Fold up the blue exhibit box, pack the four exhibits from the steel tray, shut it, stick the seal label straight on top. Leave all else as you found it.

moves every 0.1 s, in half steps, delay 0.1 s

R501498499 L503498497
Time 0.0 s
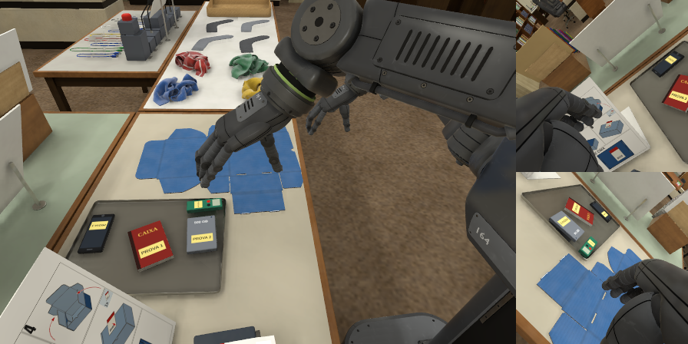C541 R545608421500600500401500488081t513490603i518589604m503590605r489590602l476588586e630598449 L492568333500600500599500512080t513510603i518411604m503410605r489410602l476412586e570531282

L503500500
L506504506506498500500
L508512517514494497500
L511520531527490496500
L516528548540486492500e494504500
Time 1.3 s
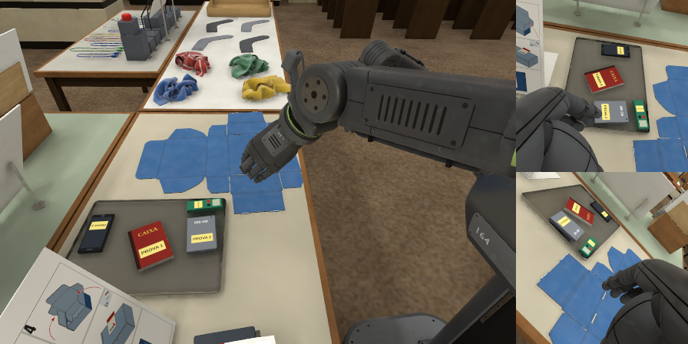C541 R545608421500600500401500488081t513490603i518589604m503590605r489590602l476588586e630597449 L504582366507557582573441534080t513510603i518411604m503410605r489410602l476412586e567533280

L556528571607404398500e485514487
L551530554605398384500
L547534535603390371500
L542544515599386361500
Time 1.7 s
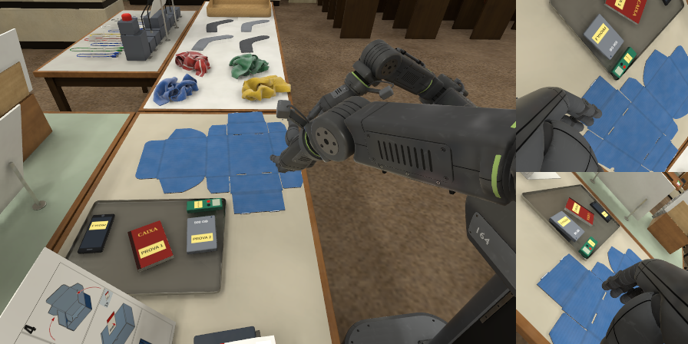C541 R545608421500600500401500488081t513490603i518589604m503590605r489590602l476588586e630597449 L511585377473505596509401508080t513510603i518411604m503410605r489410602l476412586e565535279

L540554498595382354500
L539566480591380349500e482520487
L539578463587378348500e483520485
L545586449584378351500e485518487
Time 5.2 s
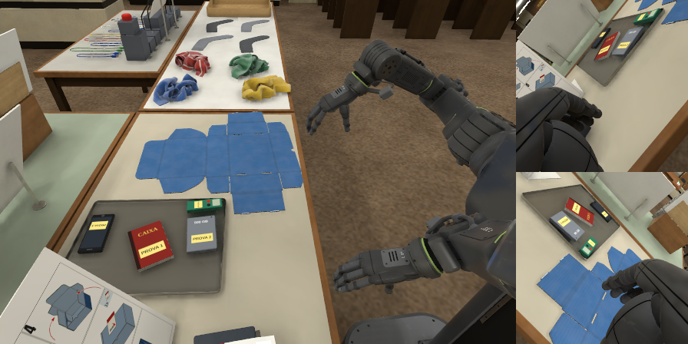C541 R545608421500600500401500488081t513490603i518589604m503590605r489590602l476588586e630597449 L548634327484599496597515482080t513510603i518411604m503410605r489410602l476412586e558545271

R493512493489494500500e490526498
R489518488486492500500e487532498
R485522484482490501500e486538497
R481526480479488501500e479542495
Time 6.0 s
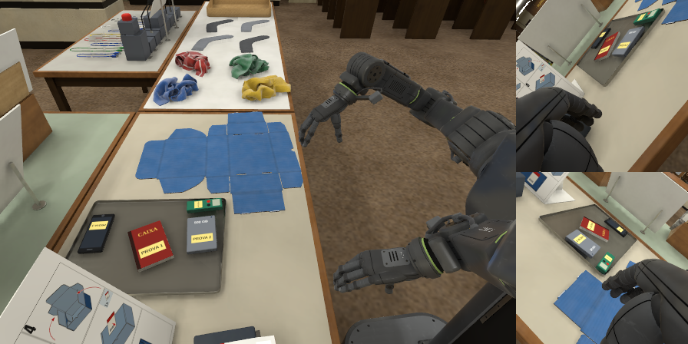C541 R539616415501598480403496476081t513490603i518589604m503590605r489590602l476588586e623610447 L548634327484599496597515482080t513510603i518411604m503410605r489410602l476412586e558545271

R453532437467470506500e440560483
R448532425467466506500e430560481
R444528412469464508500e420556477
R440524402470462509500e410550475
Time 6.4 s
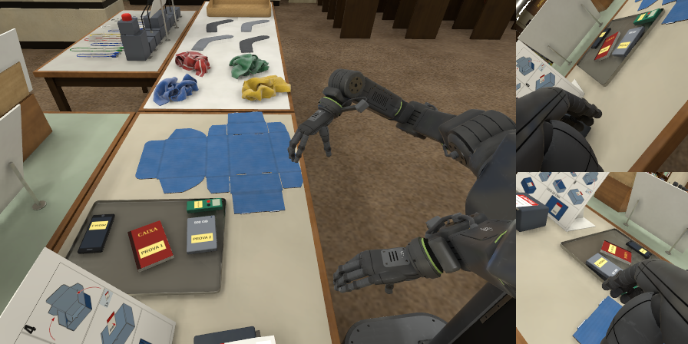C541 R530622402504592461410487459081t513490603i518589604m503590605r489590602l476588586e613619445 L548634327484599496597515482080t513510603i518411604m503410605r489410602l476412586e558545271

R440518391471458511500e403542474
R440512383474456511500e396534469
R442506376478454512500e392522468
R445502373483454514500e388508466
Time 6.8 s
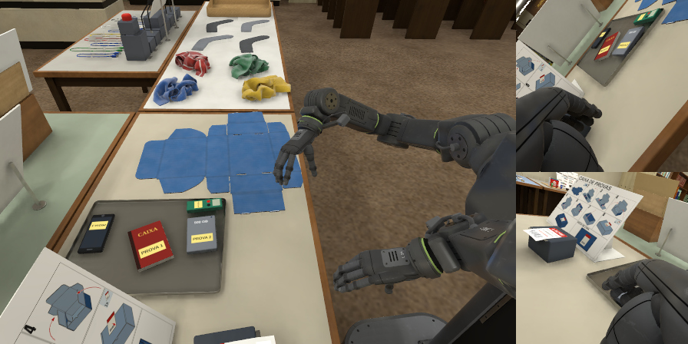C541 R522624386510587451421477443081t513490603i518589604m503590605r489590602l476588586e596625441 L548634327484599496597515482080t513510603i518411604m503410605r489410602l476412586e558544271

R451498373488454514500e388496466
R456496376494456514500e389482465
R459496382498458516500e393468466
R463496392504460516500e397454468
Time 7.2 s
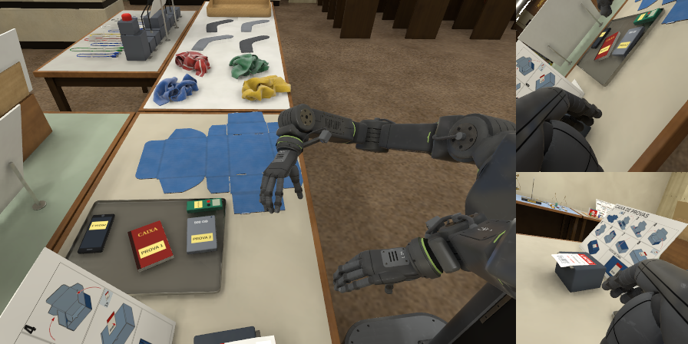C541 R514624366518584450440469426081t513490603i518589604m503590605r489590602l476588586e578623435 L548634326484599496597515482080t513510603i518411604m503410605r489410602l476412586e558544271

R465498403510464516500e406444471
R467500419514468517500e414432474
R468502434518472519500e421422476
R466504453521478519500e434418480
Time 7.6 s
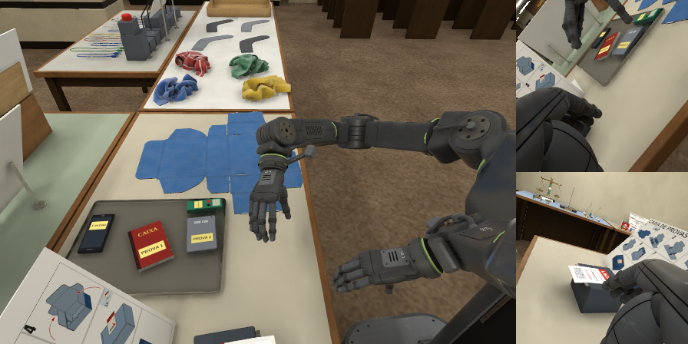C541 R508625351521588458460469414081t513490603i518589604m503590605r489590602l476588586e563613430 L548634326484599496597515482080t513510603i518411604m503410605r489410602l476412586e558544271

R464504471524482519500e444416482
R462504486526486519500e454414483
R460502502526490519500e465418486
R460498513528494518500e471416487
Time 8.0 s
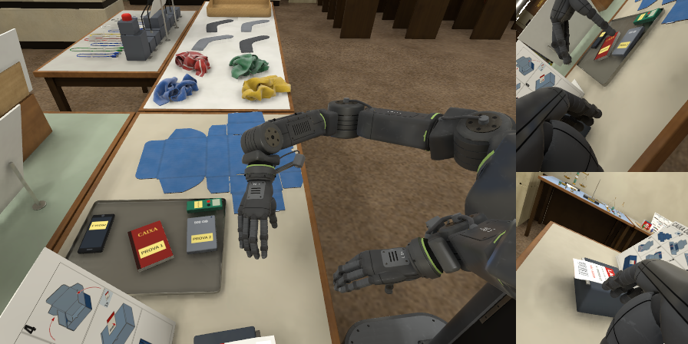C541 R501626347516595472472477407081t513490603i518589604m503590605r489590602l476588586e555599427 L548634327484599496597515482080t513510603i518411604m503410605r489410602l476412586e558544271

R460496525525496518500e480422491
R461492532524498516500e483426491
R464490535522500515500e490436493 Le499502496
R465490536521502513500e493446493
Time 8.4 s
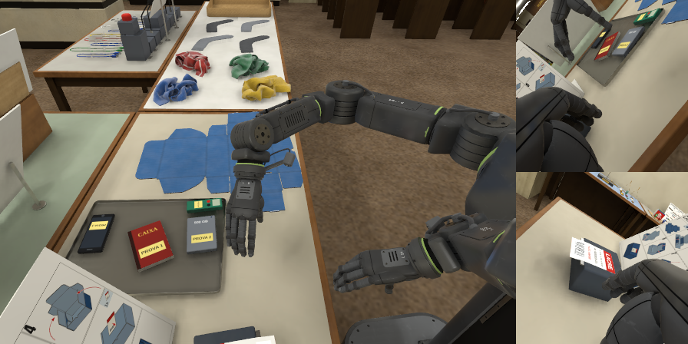C541 R494626351508599486476488404081t513490603i518589604m503590605r489590602l476588586e552587426 L548634326484599496597515482080t513510603i518411604m503410605r489410602l476412586e558544271

R471488533517502512500e499454496
R477490531515502510500e499462496
R484490524511502509500e500472497
R490492515e501480499
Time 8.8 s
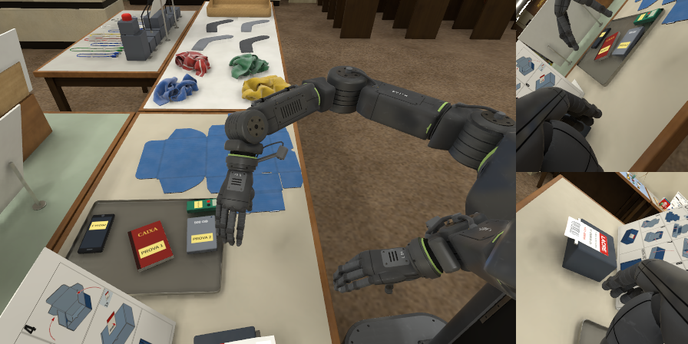C541 R489625357501600495476496403081t513490603i518589604m503590605r489590602l476588586e552580425 L548634327484599496597515482080t513510603i518411604m503410605r489410602l476412586e558545271

R496494507
hold
hold
hold
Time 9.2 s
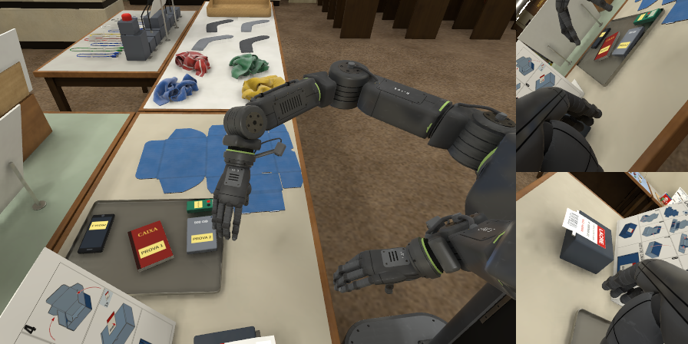C541 R488624358499600497475497403081t513490603i518589604m503590605r489590602l476588586e552579425 L548634327484599496597515482080t513510603i518411604m503410605r489410602l476412586e558545271

hold
hold
R506496497
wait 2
R503498497
hold
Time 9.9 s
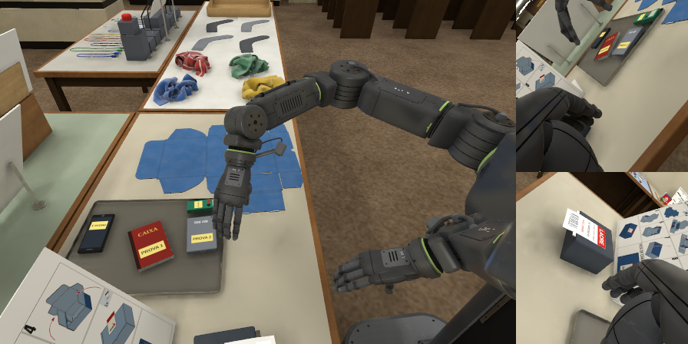C541 R488624358499600497475497403081t513490603i518589604m503590605r489590602l476588586e552579426 L548634327484599496597515482080t513510603i518411604m503410605r489410602l476412586e558545271

hold
B500499500
B499495500
B498488501
B498481502
B497474503
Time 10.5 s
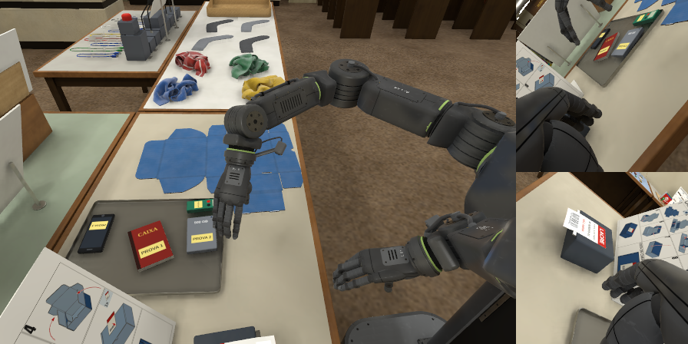C541 R488624361500600497476497403081t513490603i518589604m503590605r489590602l476588586e552579430 L548634329484599496597515483080t513510603i518411604m503410605r489410602l476412586e558545275

B496467503
B495460504
B494454504
B494449505
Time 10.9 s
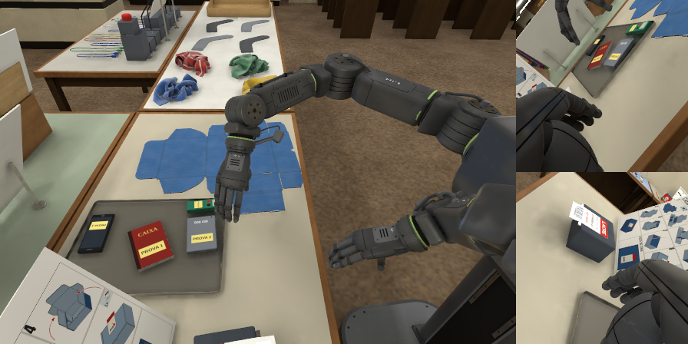C541 R488624376500600497477497403081t513490603i518589604m503590605r489590602l476588586e551579445 L548634346484599496597515484080t513510603i518411604m503410605r489410602l476412586e558545290

B493445505
B493441505
B492437506
B492434506
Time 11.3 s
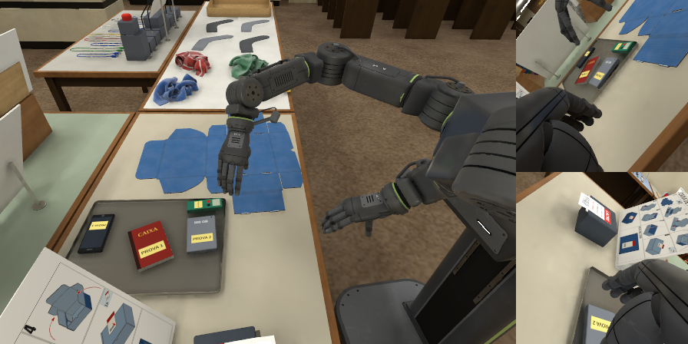C541 R487624396500600497478497402081t513490603i518589604m503590605r489590602l476588586e549579468 L548634366484599496598515485080t513510603i518411604m503410605r489410602l476412586e559545314

B492432506
B492431506
B492431507
B492432506
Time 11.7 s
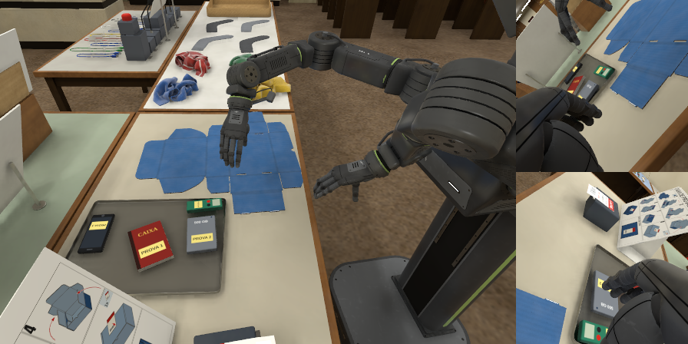C541 R486624422500600497480497402081t513490603i518589604m503590605r489590602l476588586e546579496 L547634393484599495598515487080t513510603i518411604m503410605r489410602l476412586e559545341

B492433506
B492435506
B492438506
B493441505
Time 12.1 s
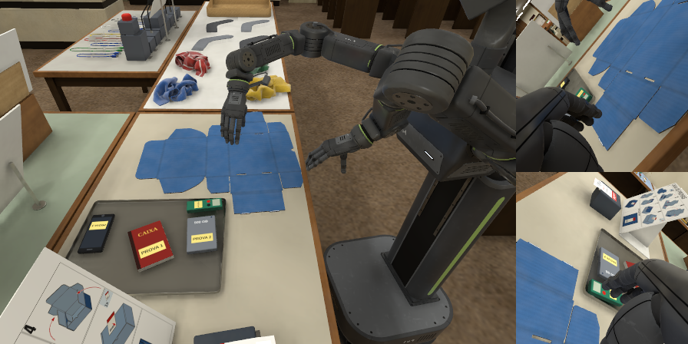C541 R484624447500600497482497402081t513490603i518589604m503590605r489590602l476588586e543579521 L545634420484599495598515489080t513510603i518411604m503410605r489410602l476412586e559545367

B493445505
B494450505
B494456504
B495462503
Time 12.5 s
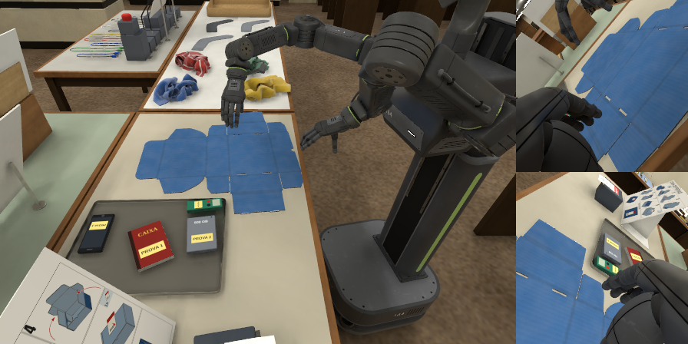C541 R482624468500600497483497402081t513490603i518589604m503590605r489590602l476588586e540579542 L544634441484599494598515490080t513510603i518411604m503410605r489410602l476412586e558545388

B496468503
B497475503
B498482502
B499489501
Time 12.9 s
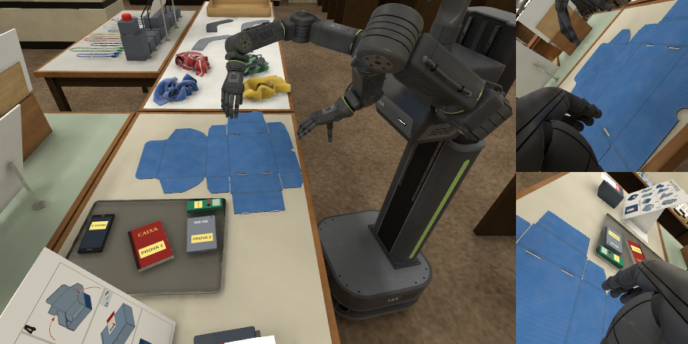C541 R481624479500600497484497401081t513490603i518589604m503590605r489590602l476588586e539579552 L543634453484599494598515491080t513510603i518411604m503410605r489410602l476412586e558545398

hold
hold
hold
hold
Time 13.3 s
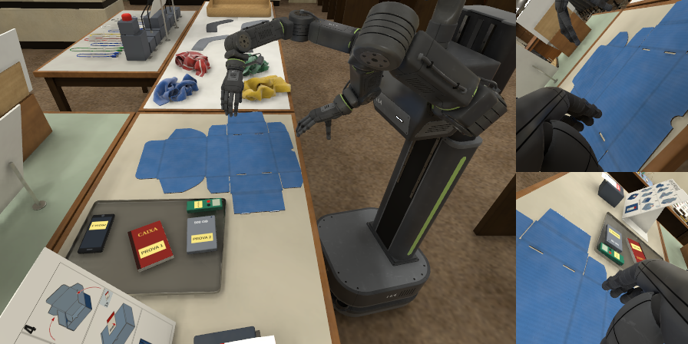C541 R481624480500600497484497401081t513490603i518589604m503590605r489590602l476588586e539579553 L543634454484599495598515491080t513510603i518411604m503410605r489410602l476412586e558545399

hold
R503500500 L503502500
R503512497e497514497 L501512499e499514499
R503528497e497530497 L503530497e499532499
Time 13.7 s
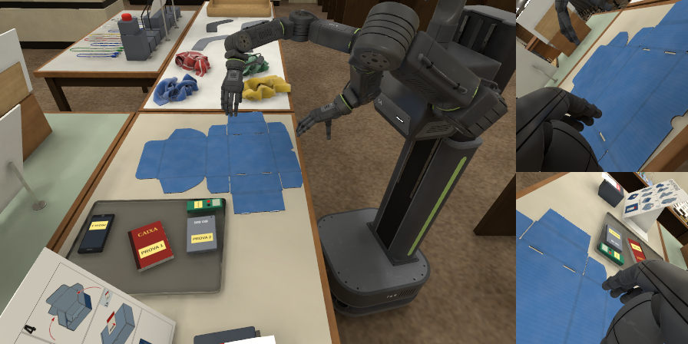C541 R481624481500600497484497401081t513490603i518589604m503590605r489590602l476588586e539579553 L543634454484599494598515491080t513510603i518411604m503410605r489410602l476412586e558545400

R501546499e497548497 L501546499e499548499
R501552499e499554499 L501552499e499554499
R501546499e499552499 L501546499e503550497
R503530497 L501530499
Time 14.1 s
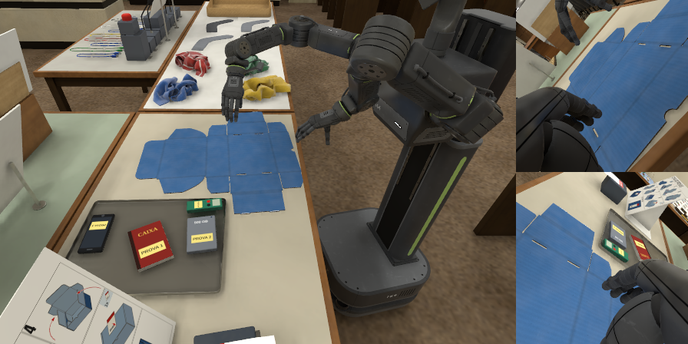C541 R481631481500600497484497401081t513490603i518589604m503590605r489590602l476588586e539587553 L543641454484599494598515491080t513510603i518411604m503410605r489410602l476412586e557553400

hold
hold
R503500500
hold
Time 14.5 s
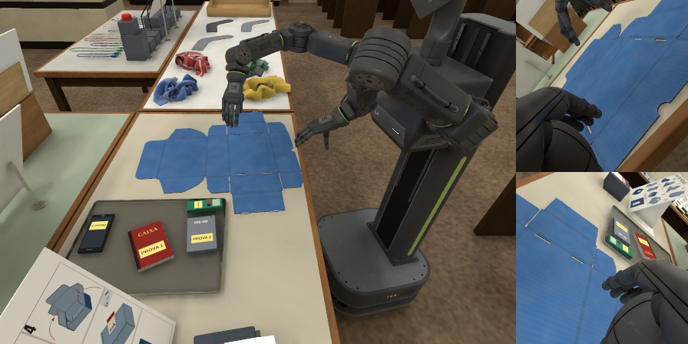C541 R481634480500600497484497401081t513490603i518589604m503590605r489590602l476588586e539589553 L543644454484599494598515491080t513510603i518411604m503410605r489410602l476412586e558555399

hold
hold
L504500499
Li499500500m500511500r500504501
Li497500500m500533492r500524499l501513505
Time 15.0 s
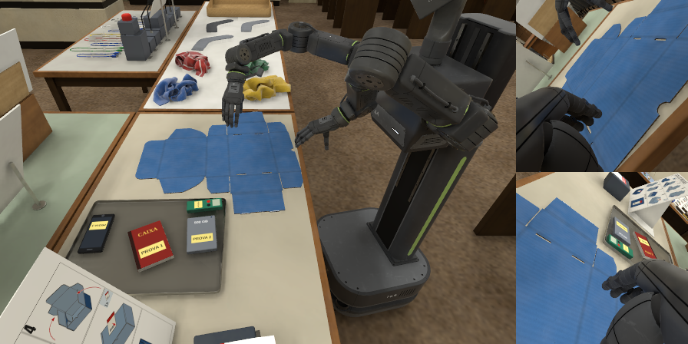C541 R481634481500600497484497401081t513490603i518589604m503590605r489590602l476588586e539589553 L543644454484599494598515491080t513510603i518411604m503412605r490411602l476412586e558555400

Li496500500m501548473r501551481l504539502
Li496500500m502540461r502550460l506554481
Lm502521466r502531456l504541462
Lr502508471l502517464
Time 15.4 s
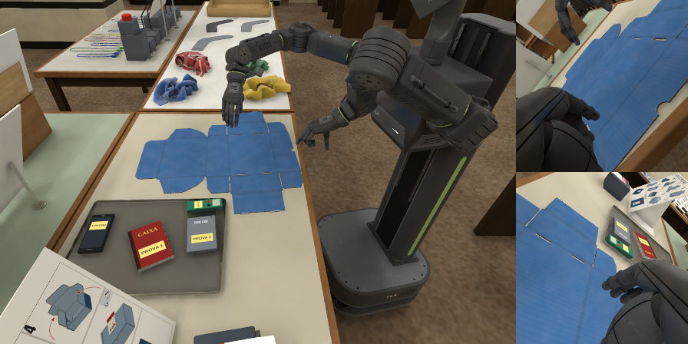C541 R481634481500600497484497401081t513490603i518589604m503590605r489590602l476588586e539589553 L543644454484599494598515491061t513510603i513412604m505462569r491466568l482466571e558555400

Lm500501493l500501480
Lr500499497
R503514497t500504501i500496501m500496500r500496500l500497502 L501504499t500496501i500505501r500500498l501500497
R501550499i500495501m500495500r500495500 L501514499t500492500i500510497r500500499e490520498
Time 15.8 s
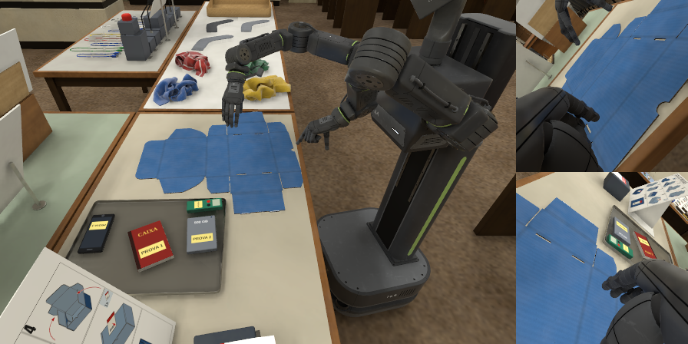C541 R481635481500600497484497401081t513491604i518587605m503588605r490588602l476587587e539589553 L543644454484599494598515491056t513509604i513416605m505463562r492466556l482467551e558555400

R500588497t500504501i500495501m500495500r500495500l500497502 L501524499t500489497i500512492e482536498
R499612499t500504501i500498500m500499500r500497500l500498501 L503532500t500487490i500509489e476546498
R499612499t500509501i500496501m500499500 L501536501t500487487i500509488e473548498
R501594499501500501500t500502500i500499500 L503536500t500489490i500504494e476550501
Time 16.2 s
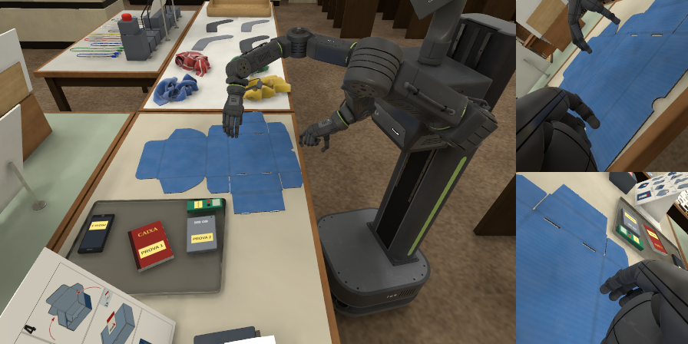C541 R481650480500600497484497401075t513496605i518583606m503585605r490584602l476584588e538596552 L543649454484599494598515491035t513494596i513429595m505463562r492466556l482467550e554561400

R503566500t500505501i500498501m500498500 L503536500t500496494i500504496e479546504
R503536500t500496499i500502499 L503536500t500497498i500503499e483538508
R503516500 L503532500i500503499e488528514
Lt500499500i500501500e493518507
